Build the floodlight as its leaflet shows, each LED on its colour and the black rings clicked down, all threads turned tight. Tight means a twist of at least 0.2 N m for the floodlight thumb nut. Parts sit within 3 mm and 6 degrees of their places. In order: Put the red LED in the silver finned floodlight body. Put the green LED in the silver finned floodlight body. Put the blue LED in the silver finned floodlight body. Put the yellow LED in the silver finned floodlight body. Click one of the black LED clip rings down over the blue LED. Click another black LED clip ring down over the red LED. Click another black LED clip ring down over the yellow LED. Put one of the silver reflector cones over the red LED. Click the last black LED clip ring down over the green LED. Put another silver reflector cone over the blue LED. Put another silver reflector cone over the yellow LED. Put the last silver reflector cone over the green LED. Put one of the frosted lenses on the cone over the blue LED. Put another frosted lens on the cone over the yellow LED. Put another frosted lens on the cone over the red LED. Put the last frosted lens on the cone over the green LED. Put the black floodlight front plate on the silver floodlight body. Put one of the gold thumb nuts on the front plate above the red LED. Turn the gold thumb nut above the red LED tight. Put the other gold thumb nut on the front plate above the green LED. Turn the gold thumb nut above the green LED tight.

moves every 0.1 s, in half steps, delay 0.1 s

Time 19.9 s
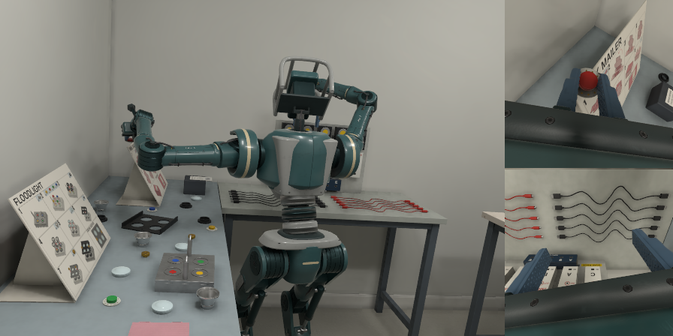C511 R567538747501600500406500467110e624502702 L371563691455550574585500552024e417559583

L607538528490498493500
L606550529490498493500
L603554530492498494500
L601556530493498495500
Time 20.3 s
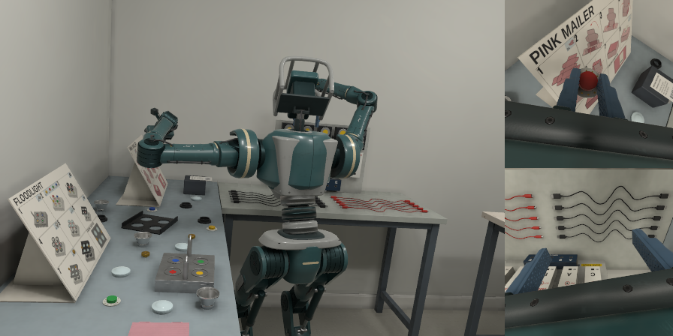C511 R567538746501600500406501467110e624502702 L393569697454557568583500555024e415557587

L599558529493500495500
L599560529495500494500
L599558529495500494500e483486574
Re500494500 L600556527495500497500e486484585
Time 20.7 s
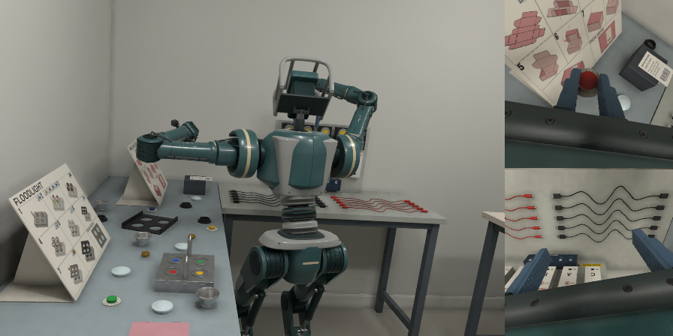C511 R567538747501600500406500467110e624502702 L414581703456561565583500556024e412555597

L601558526e490484595
L600556525498500499500e497496607
L601552523e502502613
L600552520500502500500e512504617
